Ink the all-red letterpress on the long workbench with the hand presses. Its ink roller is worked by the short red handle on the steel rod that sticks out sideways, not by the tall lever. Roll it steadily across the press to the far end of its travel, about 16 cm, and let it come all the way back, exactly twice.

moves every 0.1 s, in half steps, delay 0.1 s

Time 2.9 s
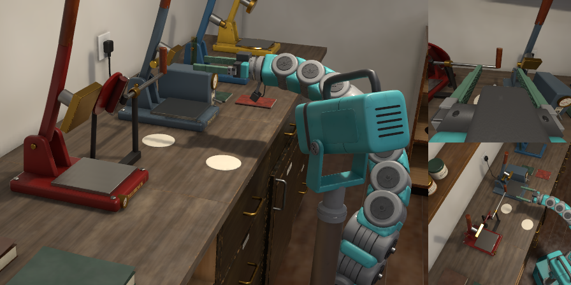C522 R495607649405501532532500595080e605627588

R496500499
R501500499501500501500
hold
hold
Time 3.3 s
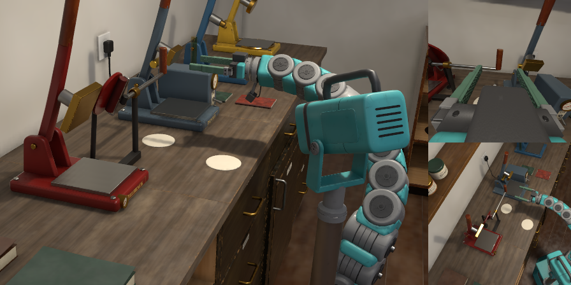C522 R494607649405500531531500595080e604628590

hold
hold
R503496500
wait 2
R496500501500500500460
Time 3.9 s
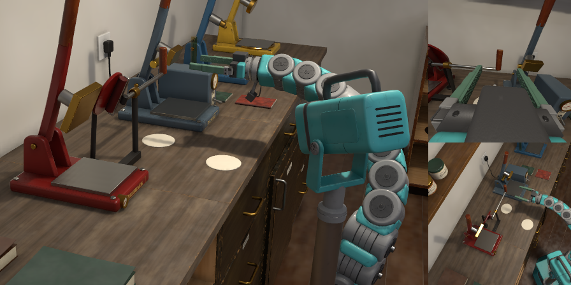C522 R494607649405500531531500595080e604628590

R469500508500500500460
R439500518500500500460
R421504525499500501463
R416504529
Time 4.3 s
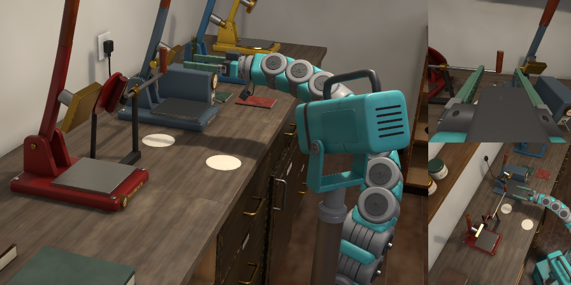C522 R487607651405500531531500595065e598627592

R425498527
R435500522501502501500
R452500517
R467496513501502501462
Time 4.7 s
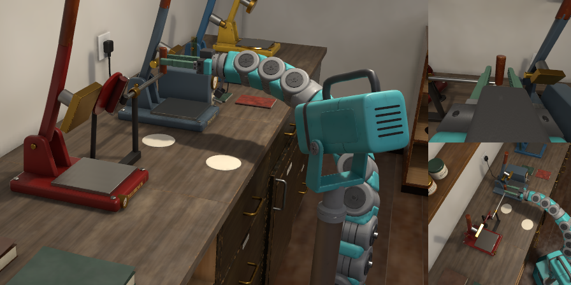C522 R470608657405501531531500595037e581627598

R482498507
R494500503
R501498499
hold
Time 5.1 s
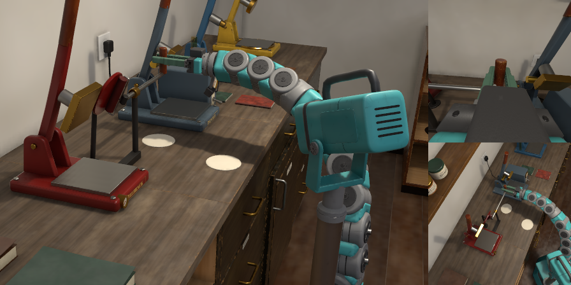C522 R465608658405501531531500595021e576627600

hold
R499498490
R493498479
R489498463
R485498453
